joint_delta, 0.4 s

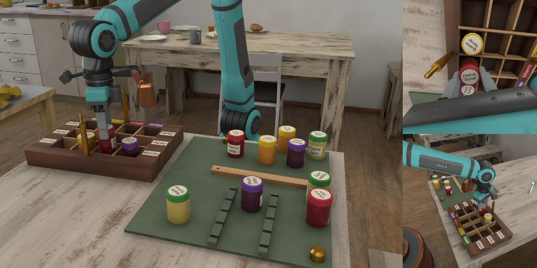R joints 9 10 99 0 71 -128, 738 -112 95, 0 0 -100, -88 -48 0, 43. Camera 1388 472 467, -82 -40 -42, -44 90 -1

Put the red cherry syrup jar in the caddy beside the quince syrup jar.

R499507523498469502495
